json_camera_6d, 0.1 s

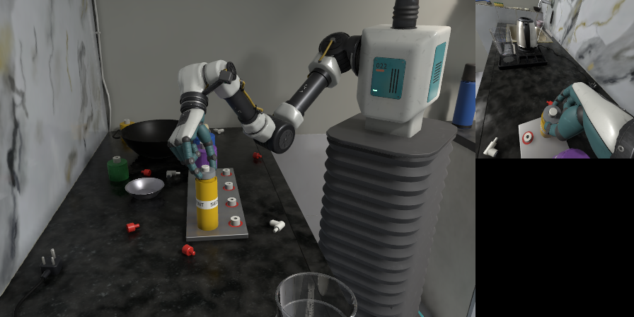R -72 24 868, 38 92 12, -55 33 -77, 22, tips 15 21 124, 16 71 125, 7 45 64, -10 43 57, -21 42 51. Base. Camera 503, 0 -93 -37
{"arm": {"position": [-0.072, 0.024, 0.868], "rotation": [0.743, -0.226, -0.630, -0.552, 0.325, -0.768], "gripper": 0.022, "thumb": [0.015, 0.021, 0.124], "index": [0.016, 0.071, 0.125], "middle": [0.007, 0.045, 0.064], "ring": [-0.010, 0.043, 0.057], "little": [-0.021, 0.042, 0.051]}, "base": [0.000, 0.000, 0.000]}

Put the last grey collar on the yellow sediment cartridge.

{"arm": {"position": [-0.072, 0.025, 0.869], "rotation": [0.743, -0.226, -0.630, -0.552, 0.326, -0.767], "gripper": 0.007, "thumb": [0.015, 0.031, 0.122], "index": [0.016, 0.059, 0.123], "middle": [0.007, 0.045, 0.064], "ring": [-0.010, 0.043, 0.056], "little": [-0.021, 0.042, 0.051]}, "base": [0.000, 0.000, 0.000]}
